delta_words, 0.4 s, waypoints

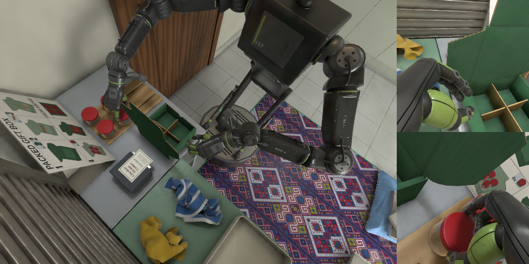R -259 798 427, -1 100 0, -27 -1 -96, 37, tips 15 14 124, 15 90 126, 6 44 66, -9 40 59, -21 39 53. L 47 713 271, -53 71 46, 66 0 75, 13, tips 15 -33 125, 24 -61 126, 6 -61 126, -10 -41 66, -22 -39 60. Base. Camera 872, 9 91 40, 100 -10 0

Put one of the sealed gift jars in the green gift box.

R up 60 away 10 tipaway 0 close 15t501516498i501484500m500501496r500501498l500501498 L right 0 open 1i500500500m500499500r500500499l500500500 B500500500
